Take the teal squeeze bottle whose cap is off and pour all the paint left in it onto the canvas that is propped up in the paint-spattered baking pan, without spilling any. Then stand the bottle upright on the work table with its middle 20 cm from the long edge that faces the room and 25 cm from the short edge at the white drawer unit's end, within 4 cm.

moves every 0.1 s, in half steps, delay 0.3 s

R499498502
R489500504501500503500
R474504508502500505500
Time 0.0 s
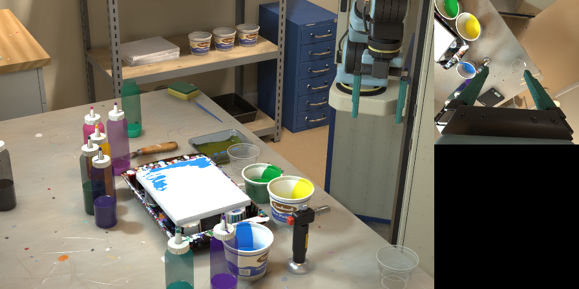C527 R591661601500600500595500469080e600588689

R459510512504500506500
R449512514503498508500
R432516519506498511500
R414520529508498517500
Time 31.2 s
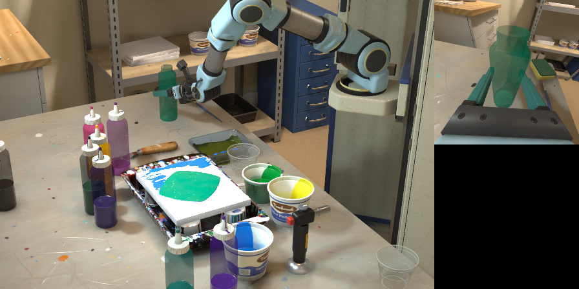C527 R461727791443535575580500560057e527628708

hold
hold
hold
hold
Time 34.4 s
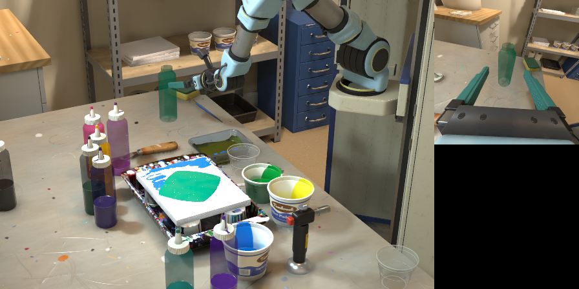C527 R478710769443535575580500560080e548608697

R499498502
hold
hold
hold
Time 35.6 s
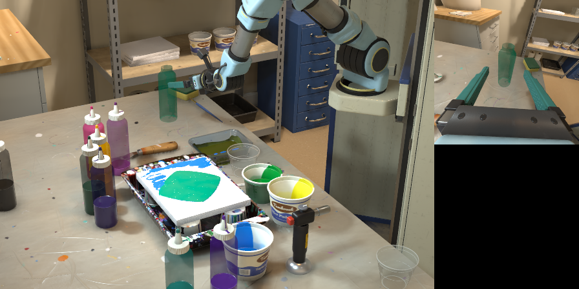C527 R478710769444535575580500560080e548608697

hold
hold
hold
hold
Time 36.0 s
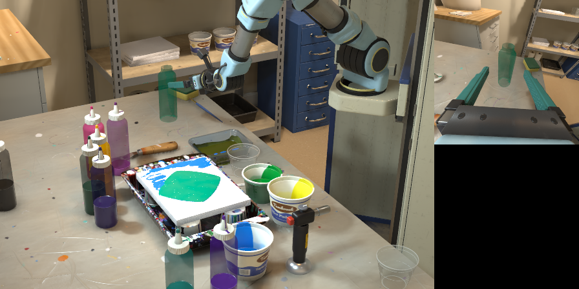C527 R478710769444535575580500560080e548608697

hold
hold
hold
hold
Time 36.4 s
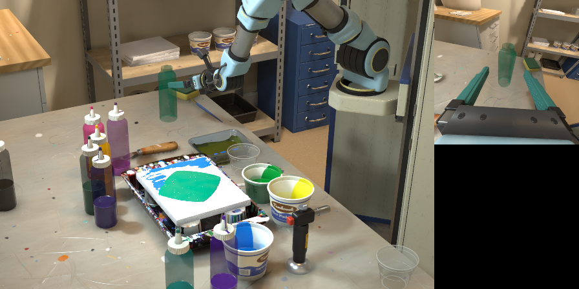C527 R478710769444535575580500560080e548608697

done
